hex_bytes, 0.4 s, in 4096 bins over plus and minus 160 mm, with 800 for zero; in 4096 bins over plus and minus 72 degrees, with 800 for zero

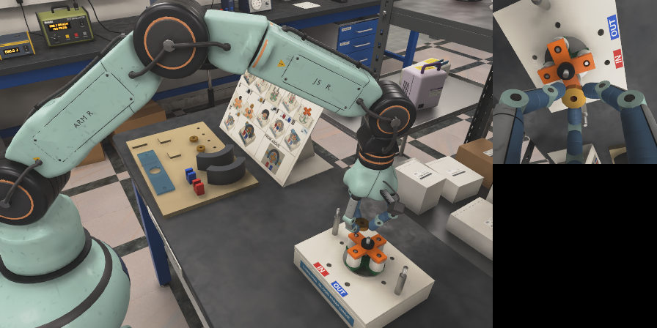R 215 532 545, -1 100 0, -94 -1 33, 23, tips 0 -20 146, 16 9 146, -17 9 146. Base. Camera 691, -2 58 82, 100 3 0

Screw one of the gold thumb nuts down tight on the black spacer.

8577258438058027F3F0D800800800800800800800800800800800800
